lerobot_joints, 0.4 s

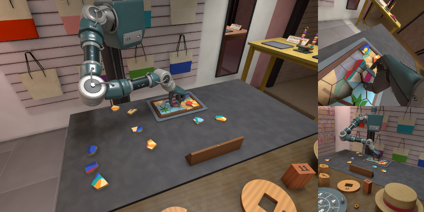R joints 44 37 -81 114 44 -50 8, 378 51 35, -1 -1 -100, 35 94 -1, 28, tips 15 16 125, 15 72 125, 7 44 64, -10 42 58, -21 41 52. Torso joints 824. Base. Camera 806 -601 562, -53 62 -58, 77 64 -3
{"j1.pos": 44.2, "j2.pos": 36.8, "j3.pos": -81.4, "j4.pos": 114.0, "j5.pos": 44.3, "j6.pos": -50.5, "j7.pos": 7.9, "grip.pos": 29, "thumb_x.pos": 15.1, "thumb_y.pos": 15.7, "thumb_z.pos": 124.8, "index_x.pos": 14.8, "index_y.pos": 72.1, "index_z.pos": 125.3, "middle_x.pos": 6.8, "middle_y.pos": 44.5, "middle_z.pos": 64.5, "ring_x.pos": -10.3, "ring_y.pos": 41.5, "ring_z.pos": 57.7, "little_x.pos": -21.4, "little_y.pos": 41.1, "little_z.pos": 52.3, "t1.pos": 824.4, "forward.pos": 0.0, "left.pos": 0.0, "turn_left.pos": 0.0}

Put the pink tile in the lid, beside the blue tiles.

{"j1.pos": 47.8, "j2.pos": 31.1, "j3.pos": -83.1, "j4.pos": 110.5, "j5.pos": 46.6, "j6.pos": -61.0, "j7.pos": 9.7, "grip.pos": 13, "thumb_x.pos": 15.7, "thumb_y.pos": 23.7, "thumb_z.pos": 124.1, "index_x.pos": 15.6, "index_y.pos": 64.2, "index_z.pos": 123.7, "middle_x.pos": 6.8, "middle_y.pos": 44.5, "middle_z.pos": 64.4, "ring_x.pos": -10.5, "ring_y.pos": 41.7, "ring_z.pos": 57.5, "little_x.pos": -21.0, "little_y.pos": 41.1, "little_z.pos": 52.1, "t1.pos": 824.4, "forward.pos": -0.2, "left.pos": 0.1, "turn_left.pos": 0.0}
